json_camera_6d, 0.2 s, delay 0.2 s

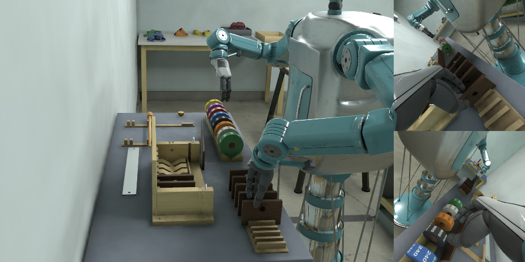R 100 -130 1644, -3 94 34, 10 34 -94, 40, tips 15 19 124, 24 74 125, 6 74 125. L 144 166 1091, -15 93 32, 10 34 -94, 25, tips 15 -27 124, 24 -67 126, 7 -67 125. Base. Camera 601, 3 -94 -34
{"right": {"position": [0.100, -0.130, 1.644], "rotation": [0.995, -0.008, 0.101, 0.098, 0.338, -0.936], "gripper": 0.040, "thumb": [0.015, 0.019, 0.124], "index": [0.024, 0.074, 0.125], "middle": [0.006, 0.074, 0.125]}, "left": {"position": [0.144, 0.166, 1.091], "rotation": [0.983, 0.112, 0.143, 0.098, 0.340, -0.935], "gripper": 0.025, "thumb": [0.015, -0.027, 0.124], "index": [0.024, -0.067, 0.126], "middle": [0.007, -0.067, 0.125]}, "base": [0.000, 0.000, 0.000]}

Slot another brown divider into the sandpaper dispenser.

{"right": {"position": [0.100, -0.130, 1.644], "rotation": [0.995, -0.008, 0.101, 0.098, 0.338, -0.936], "gripper": 0.040, "thumb": [0.015, 0.020, 0.124], "index": [0.024, 0.075, 0.125], "middle": [0.006, 0.075, 0.125]}, "left": {"position": [0.143, 0.175, 1.095], "rotation": [0.983, 0.113, 0.143, 0.097, 0.339, -0.936], "gripper": 0.025, "thumb": [0.016, -0.027, 0.124], "index": [0.024, -0.067, 0.126], "middle": [0.007, -0.067, 0.125]}, "base": [0.000, 0.000, 0.000]}
